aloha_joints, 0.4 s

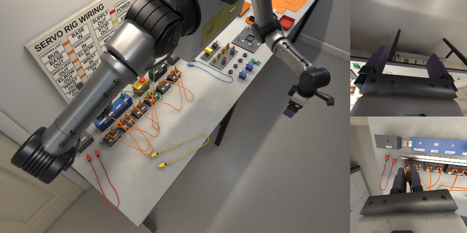R joints -14 68 -114 127 -21 -73 98, -207 -347 966, -24 -18 -95, -24 96 -12, 15. L joints 11 25 -32 104 27 -99 36, 403 198 944, 0 0 -100, 0 -100 0, 94. Torso joints 572. Base. Camera 339 -540 1760, -32 40 -86, 79 61 0
[0.184, 0.431, -0.564, 1.821, 0.468, -1.730, 0.620, 1.00, -0.244, 1.183, -1.991, 2.214, -0.362, -1.272, 1.708, 0.16, 0.572, 0.000, 0.000, 0.000]

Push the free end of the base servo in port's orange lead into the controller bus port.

[0.185, 0.430, -0.565, 1.818, 0.467, -1.728, 0.620, 1.00, -0.444, 0.926, -1.990, 1.908, -0.776, -1.340, 2.106, 0.00, 0.572, 0.000, 0.000, 0.000]
